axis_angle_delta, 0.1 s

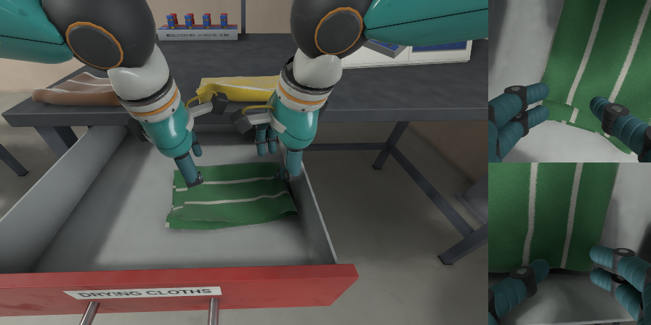R 470 -52 796, 28 10 -95, 90 31 30, 36, tips 0 -27 145, 12 26 146, -12 26 147. L 460 89 794, 32 -8 -94, -90 -33 -28, 37, tips 0 27 146, 12 -26 147, -12 -27 147. Base. Head 0 42. Camera 192 0 1041, 74 0 -67, 0 -100 0

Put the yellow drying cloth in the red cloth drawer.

right position: -0.5 -0.1 1.9; rotation: -0.59 0.80 0.00 0.1; thumb: 0.0 -0.1 0.0; index: 0.0 0.0 0.0; middle: 0.0 0.0 -0.1
left position: -0.4 -0.1 1.8; rotation: 0.30 -0.95 0.08 0.1; thumb: 0.0 0.0 0.0; index: 0.0 0.0 0.0; middle: 0.0 0.0 0.0
base: 0.0 0.0 0.0
head: 0.0 -0.1
